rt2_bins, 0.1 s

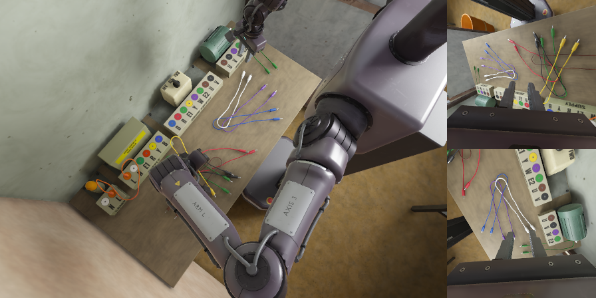R 418 -42 1121, 3 6 -100, 96 -29 1, 30. L 304 364 1103, -4 -50 -87, 19 85 -50, 24. Base. Camera 173 486 1939, 11 -23 -97, -81 -59 5

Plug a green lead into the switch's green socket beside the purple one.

0 133 126 125 129 133 93 186 128 128 128 128 128 128 200 128 128 128
